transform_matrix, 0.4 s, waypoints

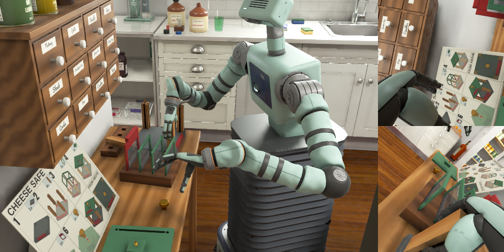R 448 -94 839, 0 6 -100, 54 84 5, 43, tips 12 11 104, 18 67 105, 3 67 105. L 544 351 939, 69 16 -71, -64 58 -50, 81, tips 13 10 103, 18 -89 104, 3 -90 105. Base. Camera 712 1263 1583, -22 -86 -45, -97 24 0
right matrix: -0.839 0.545 -0.001 0.448 0.544 0.837 0.059 -0.094 0.033 0.049 -0.998 0.839; gripper: 0.043; thumb: 0.012 0.011 0.104; index: 0.018 0.067 0.105; middle: 0.003 0.067 0.105
left matrix: -0.333 -0.641 0.691 0.544 -0.798 0.582 0.155 0.351 -0.502 -0.500 -0.706 0.939; gripper: 0.081; thumb: 0.013 0.010 0.103; index: 0.018 -0.089 0.104; middle: 0.003 -0.090 0.105
base: 0.000 0.000 0.000

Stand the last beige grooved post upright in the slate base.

right matrix: -0.836 0.548 0.018 0.455 0.549 0.835 0.046 -0.098 0.011 0.049 -0.999 0.908; gripper: 0.044; thumb: 0.013 0.011 0.105; middle: 0.004 0.067 0.105
left middle: 0.003 -0.089 0.105
